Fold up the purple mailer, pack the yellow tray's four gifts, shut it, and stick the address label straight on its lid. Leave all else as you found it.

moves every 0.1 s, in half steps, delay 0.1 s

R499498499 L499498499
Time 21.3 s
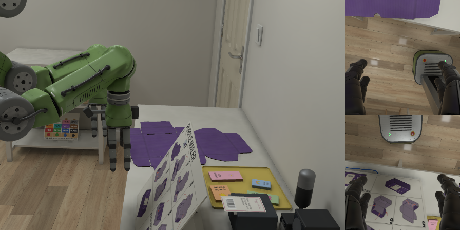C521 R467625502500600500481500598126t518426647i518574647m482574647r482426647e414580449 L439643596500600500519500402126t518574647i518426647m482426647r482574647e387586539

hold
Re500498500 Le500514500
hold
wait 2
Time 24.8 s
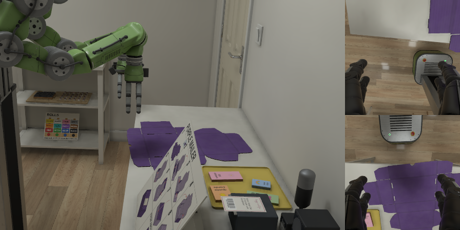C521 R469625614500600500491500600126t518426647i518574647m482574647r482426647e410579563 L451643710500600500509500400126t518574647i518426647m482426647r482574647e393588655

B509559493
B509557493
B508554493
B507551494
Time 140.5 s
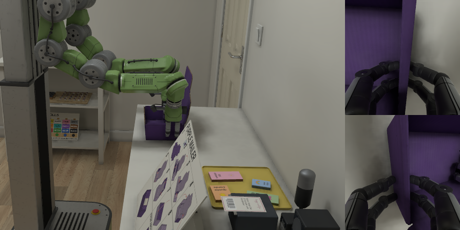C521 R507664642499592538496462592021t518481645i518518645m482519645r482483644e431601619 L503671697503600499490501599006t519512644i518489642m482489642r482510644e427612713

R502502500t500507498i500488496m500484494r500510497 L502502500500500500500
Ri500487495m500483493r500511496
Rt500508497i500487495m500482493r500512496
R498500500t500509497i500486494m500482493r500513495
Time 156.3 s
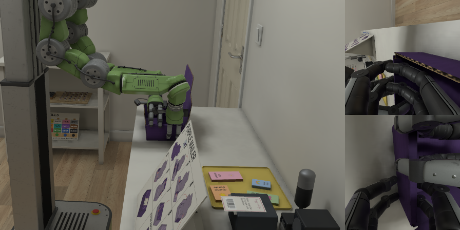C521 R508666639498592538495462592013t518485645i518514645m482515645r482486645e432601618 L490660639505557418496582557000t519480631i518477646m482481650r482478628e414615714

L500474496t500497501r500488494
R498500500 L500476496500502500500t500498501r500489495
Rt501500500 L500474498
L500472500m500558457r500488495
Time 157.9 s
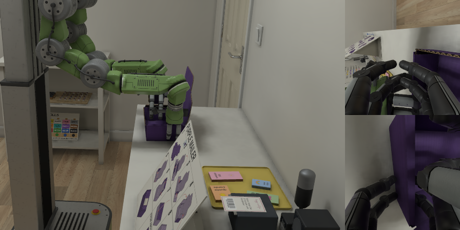C521 R507666639498592538495462592020t518482647i518518647m482518647r482483647e432601618 L490648639503557418498582557000t519499643i518484645m482492649r482502644e414613714

Lt500480485i500531481m500541466r500466472
L498500500t500487491i500523488m500534476r500474481
Ri500496500m500499500r500505500 Lt500494495i500513493m500525484r500483488
R500498500500498500500i500495500 Lt500501499i500504498m500516491r500492494
R502500498r500501500 Lt500507502i500493502m500505497r500502500
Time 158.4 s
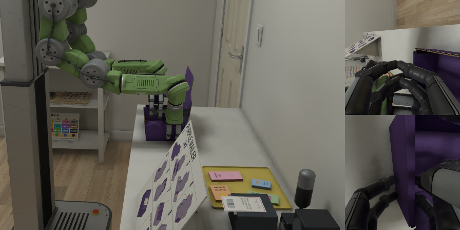C521 R507666639498592538495462592020t518482647i518517646m482518647r482483647e432601618 L490648639503557418498582557000t519496642i518486644m482492648r482501642e414613714

R502500498500498500500t500503499i500497499m500495499r500505498 Lt500507503i500492503m500503499r500503501
R502500498500496500500t500506498i500492497m500490497r500510496 Lt500502501i500497501m500507497r500499499
R502500498t500509497i500487494m500486495r500514494 Lt500505503i500498502m500498501r500510502
R502498498 Lt500503502i500501501r500509502
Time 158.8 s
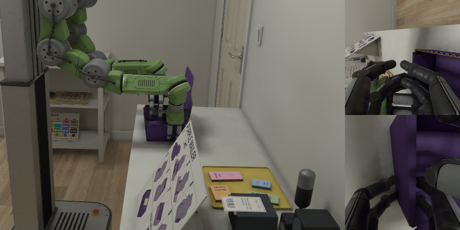C521 R508666639497592538493462592014t518484646i518515646m482515646r482486647e433600618 L490648639503557418498582557007t519503644i518480646m482493647r482505643e414613714

R500498498t500506498i500491497r500512496 Li500501501r500508502
Ri500493498r500511496 Li500503500m500499500r500505501
Lt500500501i500504500m500501500r500503501
Ri500492497 Lt500499501i500504500m500502499
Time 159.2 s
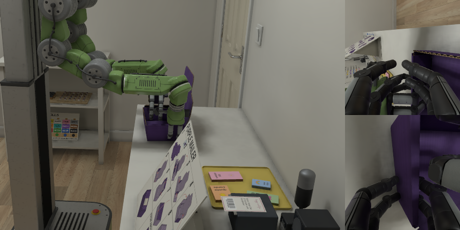C521 R508666638497592538493462592007t518487645i518510645m482512645r482489646e434600618 L490648639503557418498582557008t519506646i518481647m482491648r482514645e414613714

Li500504500m500503499r500506501
L498500502500500498500i500505500r500505501
L498498504504506490500i500505500
L496498506508516478500i500505500m500502500r500503501
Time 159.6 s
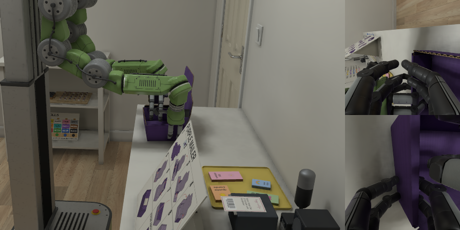C521 R508666638497592538493462592007t518487645i518510645m482512645r482489646e434600618 L490648639503557418498582557003t519505647i518486647m482493647r482518646e414613714

L496496506510520472500i500505500r500502500
L496496508512522470500i500505500
L494496508512522470500i500506500
L496498508510522472500t499487494i500518491m500518490r500482494
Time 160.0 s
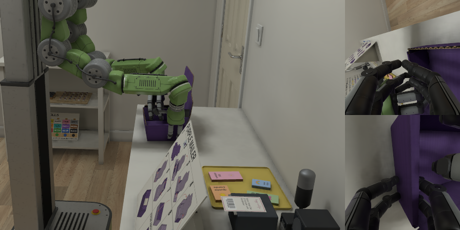C521 R508666638497592538493462592007t518487645i518510645m482512645r482489646e434600618 L489647640504562422521576561000t519505647i518491647m482495647r482521646e414613714

L496498508510522472500t499478487i500529481m500530480r500469486
L496496508512524472500t500485492i500519489m500517490r500482493
L494496506512524472500t500494496i500509495m500503498r500497499
L496496506512524474500t500498498i500503498m500497501r500503501
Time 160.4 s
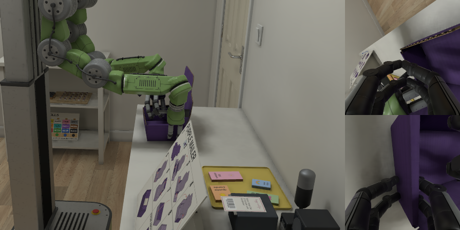C521 R508666638497592538493462592007t518487645i518510645m482512645r482489646e434600618 L489647642505567426546564561000t518503646i518493646m482503643r482513644e413613714

L496498508512524474500t500499499i500503498m500497501
L496496508512526474500t500498499
L496496506512526474500
L496496506512526476500m500501500
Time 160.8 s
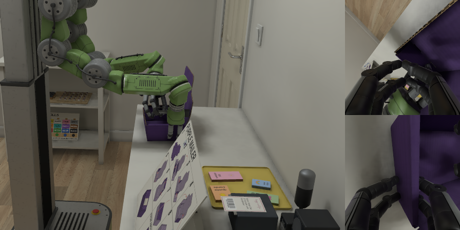C521 R508666638497592538493462592007t518487645i518510645m482512645r482489646e434600618 L488647644505572431568548555000t518505646i518492646m482500644r482516645e413613714

L496498506510526476500m500501500r500499500
L496498506510526476500
L496498506512528476500i500503499
L496498506512528476500
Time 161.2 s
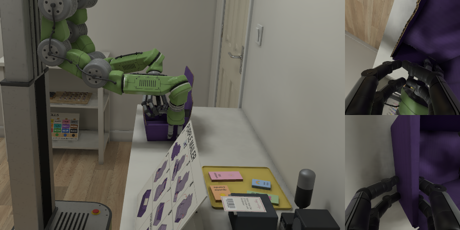C521 R508666638497592538493462592007t518487645i518510645m482512645r482489646e434600618 L488647645506576435585530543000t518505646i518492646m482500644r482516645e414613713

L496500504512528478500
L496500502512528478500
L498500500512528478500
L498502500512528480500m500501500
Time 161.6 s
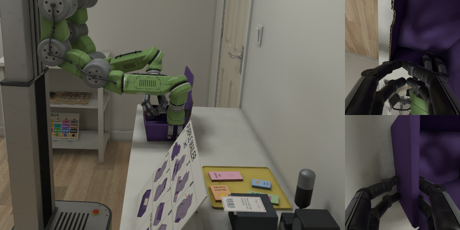C521 R508666638497592538493462592007t518487645i518510645m482512645r482489646e434600618 L488647646506580441596511526000t518505646i518492646m482500644r482515645e414613713

L498504496520520488500
L498506490530508498500
L500508480536502503500
L502514472538500505500
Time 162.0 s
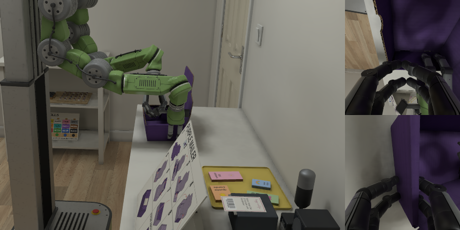C521 R508666638497592538493462592007t518487645i518510645m482512645r482489646e434600618 L488648645506588452599500512000t518505646i518492646m482500645r482515645e417612710

L502510478526500504500r500499500
hold
Rt500506498i500493498 L496500500
hold
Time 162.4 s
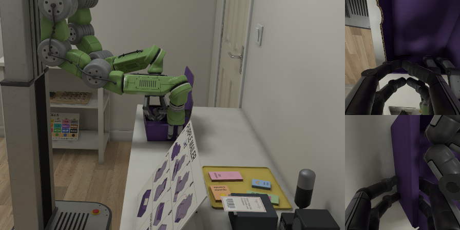C521 R509666638497592538493462592007t518487645i518510645m482512645r482489646e434600618 L488651641503595469599500512000t518505646i518492646m482500645r482515645e424609703

hold
hold
Re504486500 L498510502e496490502
L496520502e494494504
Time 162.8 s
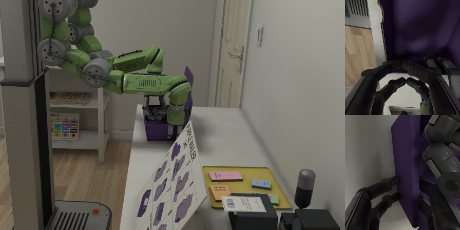C521 R508666638497592538493462592007t518488645i518511646m482512645r482489646e434600618 L488651641503595469599500512000t518505646i518492646m482500645r482515645e423609703

L494522504
L492522504
L492518504
L490522506
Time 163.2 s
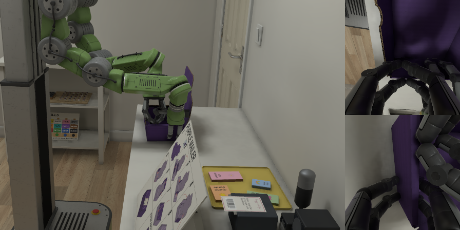C521 R508667638497592538493462592007t518488645i518511646m482512645r482489646e434599618 L487654642504595469599500512000t518505646i518492646m482500645r482515644e422609704

L490522506
L492522504504500502500
L492520504
hold
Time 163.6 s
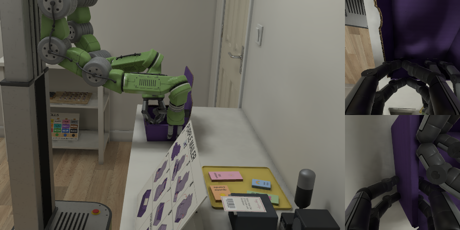C521 R508667638497592538493462592007t518488645i518510646m482512645r482489646e434599618 L487655642505594468599499512000t518505646i518492646m482502643r482515644e421609705

hold
hold
R500494500
R500492500
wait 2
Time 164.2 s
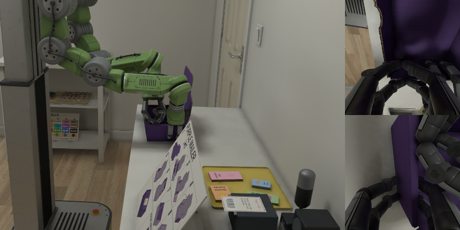C521 R508666638497592538493462592007t518488645i518510646m482512645r482489646e434599618 L487655642505594467599498512000t518505646i518492646m482502643r482515644e421610705

hold
L492524504
L490530506
L488534506
L488538508
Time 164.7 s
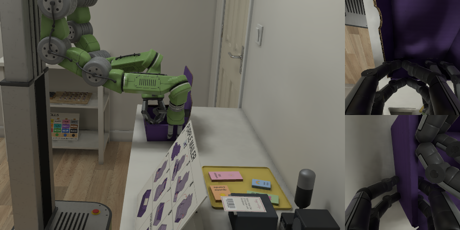C521 R508666638497592538493462592007t518488645i518510646m482512645r482489646e434599618 L487655642506594467599498512000t518505646i518492646m482502643r482515643e420610705

L486540508
L484544508
hold
hold
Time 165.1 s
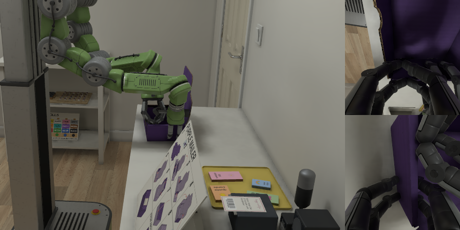C521 R508666638497592538493462592007t518488645i518510646m482512646r482489646e434599618 L487655642507594466599497512000t518505646i518492646m482503642r482516642e420610706

hold
L490526504
L494510502t500498499
L498494498
L502482494
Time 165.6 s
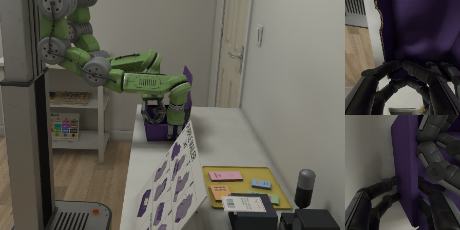C521 R508666638497592538493462592007t518488645i518510646m482512646r482489646e434599618 L487655642506594467599498512000t518505646i518492646m482503643r482515643e420610705

L502484494
L500490498
Ri500492496m500490496r500509496
hold
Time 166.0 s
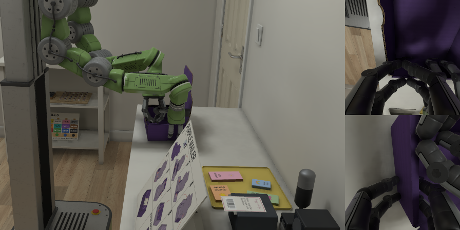C521 R509666638497592538493462592007t518488645i518511646m482512646r482490645e434598618 L487653641504595469599500512000t518505646i518492646m482501645r482515645e422608704

hold
hold
R498502502
hold
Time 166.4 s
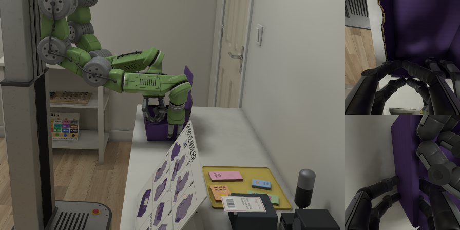C521 R509666638497592538493462592007t518488645i518511646m482512646r482490645e434598618 L487653641504595469599500512000t518505646i518492646m482501645r482515645e422608704

R498502502
R498500500
hold
hold
L498508502
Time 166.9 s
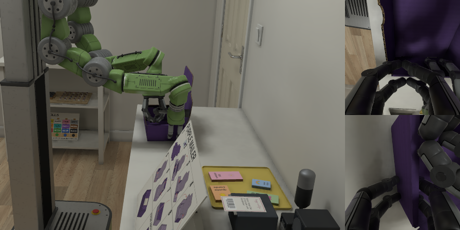C521 R508666638497592538493462592006t518488645i518511646m482512646r482490645e434599618 L487653641504595469599500512000t518505646i518492646m482501645r482515645e422608704

L496516502
L494520502
L492522502
L490530504
